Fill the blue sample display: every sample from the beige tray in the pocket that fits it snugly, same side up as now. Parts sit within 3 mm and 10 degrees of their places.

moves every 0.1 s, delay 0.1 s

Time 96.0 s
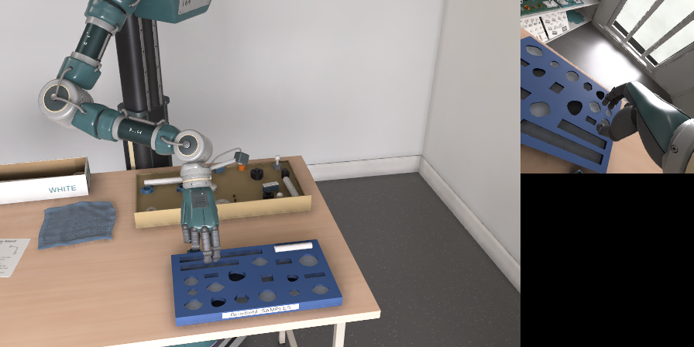C529 R474690507500600500517500402037t515521624i524573626m506573625r490541566l479539560e393628561

Rt500476501i496523501m499472467
Rt501473498i495526497m500477458
Rt501481496i494517496m501489465
Rt500490497
Rm500500493
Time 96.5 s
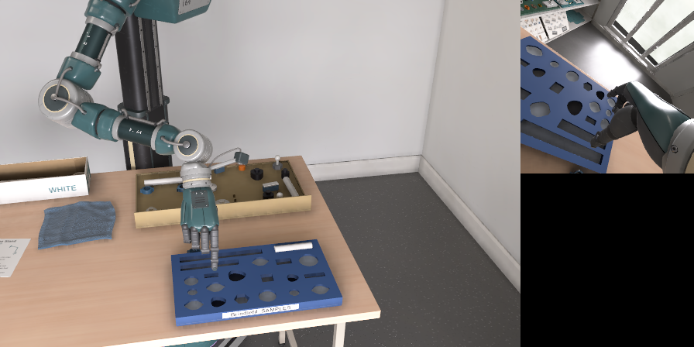C529 R474690507500600500517500402069t516490624i517604624m506544578r490541566l479539560e393628561

hold
Rt500502501i500498501m500500499
R497499508496495501500t500510502i499488502
R493499519492487502500t500516501i499483501
R490500527488481504500
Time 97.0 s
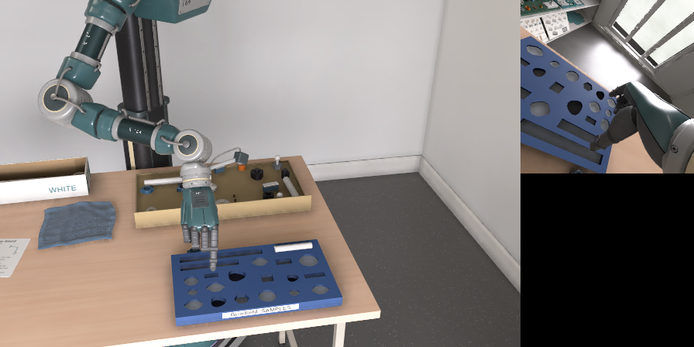C529 R474690509499600497523497403061t515494624i515597626m506544574r490541566l479539560e389626562

R489500527486477505500t500510500i500490500
R491500526486475506500t500510500i500489500e475482501
R492501524486475508500t500507500i500494500e479482498
R493502523486476509500i500495500e483485498
R492502522486476510500t500503500i500497500
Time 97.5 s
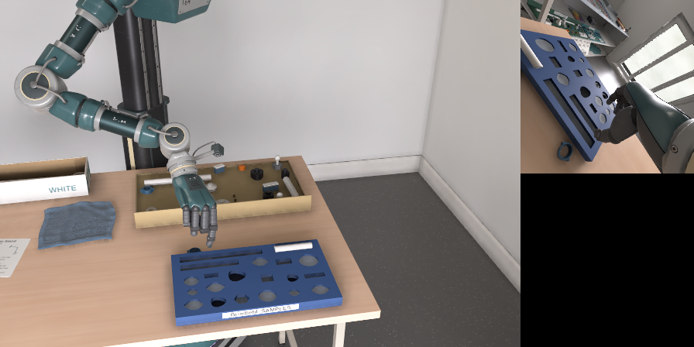C529 R468690521495595470563480425036t515511624i515580625m506544574r490541566l479539560e377619563

R492503522486476512500t500503500
R493505522486477514500t500504500
R493508521486478515500t500501500i500498500
R492511521487479516500t501504500i501494500m500500499r500500499l500500499
R493518518488481516500t500502500i500499500m501500500r500499500l501500500
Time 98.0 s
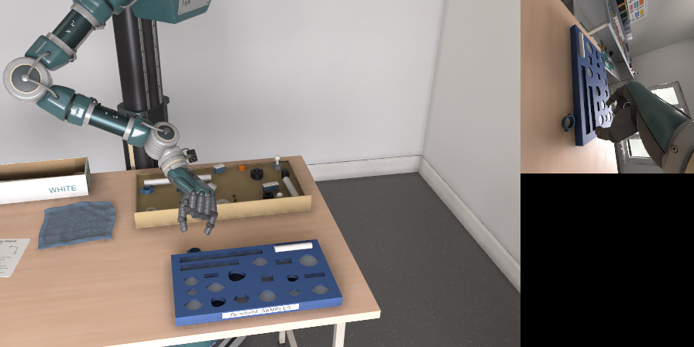C529 R464693531492582444592484465031t515515624i515577625m506544574r490541566l479539560e373614562

R495525514488483516500i500501500m500500501l501500500
R498527509492488512500m500500501r500500501
R500524504497495506500e509510504
R500516501e506506502
R500507501500500500500
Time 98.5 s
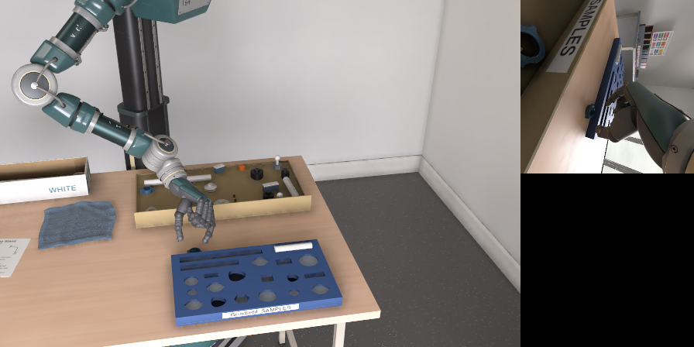C529 R462704536490571430599501487028t515517624i515577625m506544575r490540566l479539560e377619564

hold
hold
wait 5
R501500500
hold
hold
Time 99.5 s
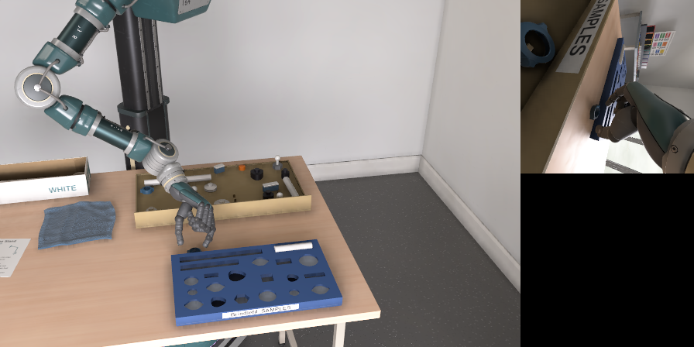C529 R462705535490571431599500487028t515517624i515577625m506544575r490540566l479539560e377620564

hold
R501503500
R502507499
R501509500
R500508501
R500507501
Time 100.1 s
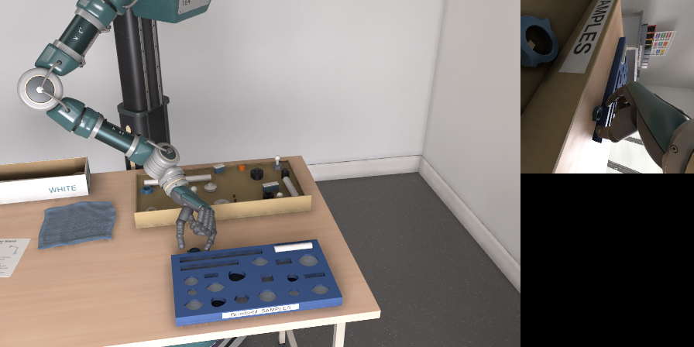C529 R462708535490571431599500487028t515517624i515577625m506544575r490540566l479539560e378621565

R500506500
R501504500
R501502501
hold
R500500501
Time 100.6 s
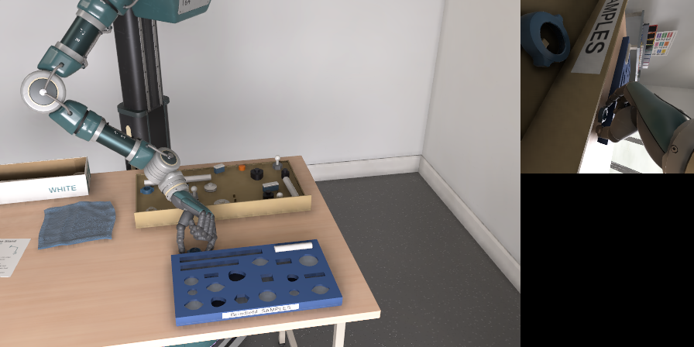C529 R462711535490571431599500487028t515517624i515577625m506544575r490540566l479539560e379623567

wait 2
Rt500503500i500497500
Rt500505500i500495500
Rt500505500i500495500
Rt500505500i500495500
Rt500504500i500495500
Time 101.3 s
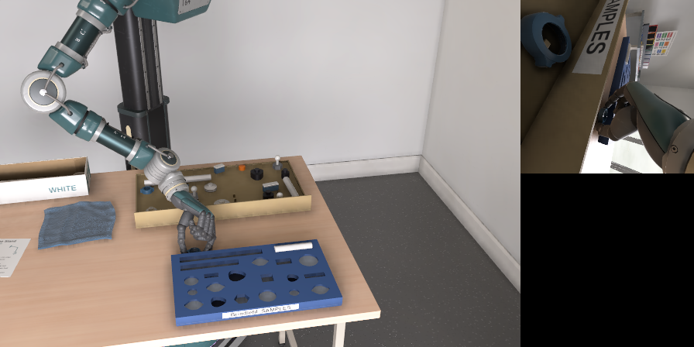C529 R462711535490571431599500487021t515521625i515572626m506544575r490540566l479539560e379623567

Rt500501500i500498500
Rt501506499i501494499m500500498r500500498l500500498
Rt501507498i501493498m500500497r500500497l500500497
R500498501t501509498i501491498m500500497r500500497
R500487501m500500497r500500497l500500497
R500476501t500508499m500500497r500500497
R501470504503500500500m500500497r500500497l500501498
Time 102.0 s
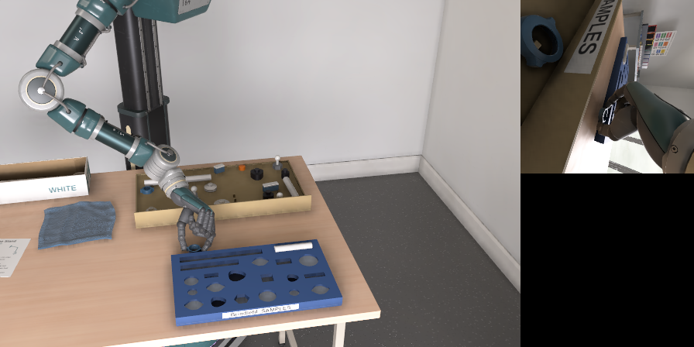C529 R462706535490571431599500487020t515522624i515571625m506544570r490540562l479539556e377620565

R503468509507500500500m500500497r500500497l500501498
R506473517510499499500
R508481525512499499500m500500497r500501498l500501498e499485484
R509488529514499500500
R510493530515499500500
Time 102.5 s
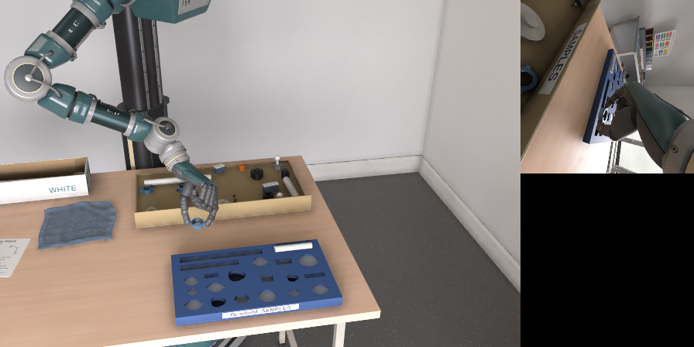C529 R465694545492583446599502488020t515522624i515571625m506544566r490541558l478541553e375611557

R510496531517499499500m500501499r499501499
R510498532518499499500
R510499530518499499500
R509499528518499499500
R509499528519499498500
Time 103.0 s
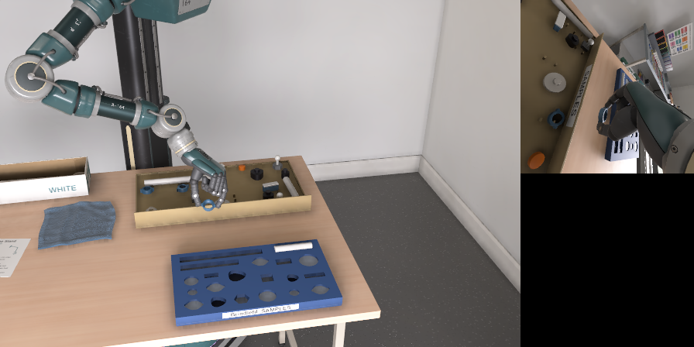C529 R470693563494597475600504491020t515522624i515571625m506545565r490542558l478541552e378610553

R509499528519499498500
R509499527519499498500
R508500527519499499500
R509500526518499499500
R509500526518499498500
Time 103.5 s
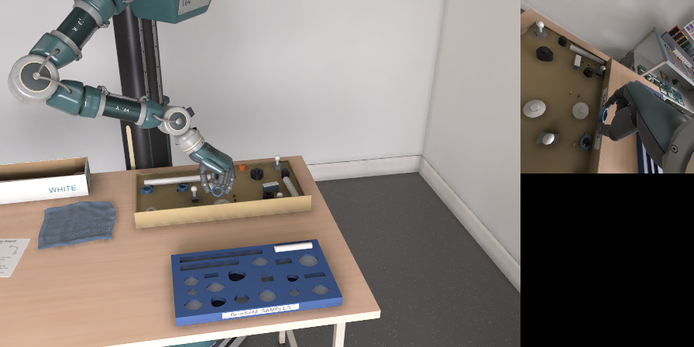C529 R475693578496599509600504494020t515522624i515571625m506545565r490542558l478541552e382610549

R509500527519499498500
R509501528519499498500
R509501529518500498500
R509501530518500498500
R509502532518499498500
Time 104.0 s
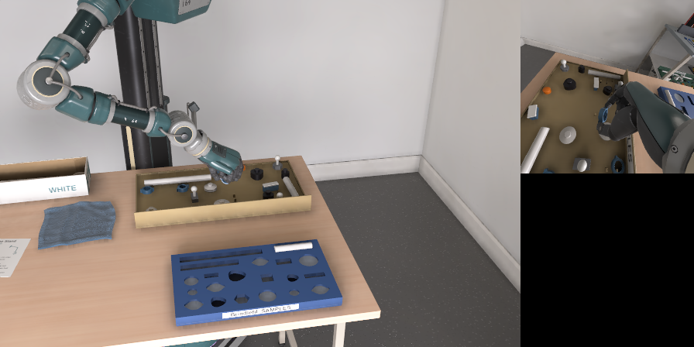C529 R480694595499591542600503497020t515522624i515571625m506545565r490542558l478541552e389612546

R510503531517499498500
R510506531516500498500
R509510529514500498500
R506512521510500499500
R504511514506500500500
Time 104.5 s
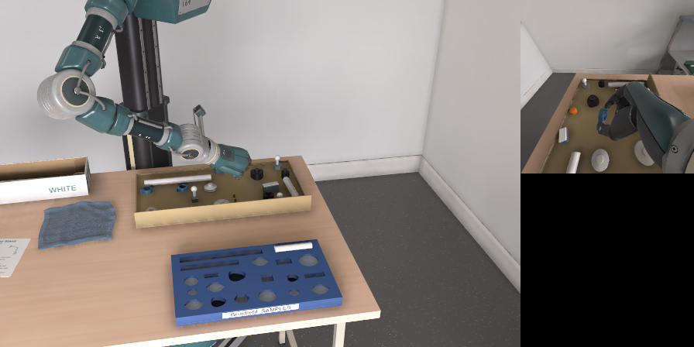C529 R484697610501576565600500498020t515522624i515571625m506545565r490542558l478541552e403615542

R502511509505501500500
R502512508504501499500
R501514504503500500500
R499516505
R499514502
